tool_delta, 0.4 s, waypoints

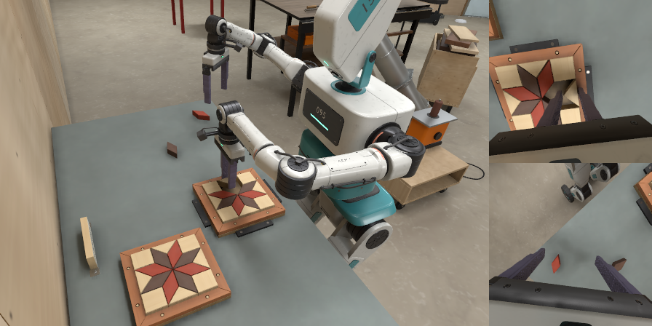R -85 628 1242, -1 100 0, -41 0 -91, 128. L -21 758 870, 0 100 0, -44 0 90, 41. Base. Camera 1657, 3 62 79, 100 -4 0

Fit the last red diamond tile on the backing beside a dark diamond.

R465482510500500520460 L499485449500500500540 B500500500
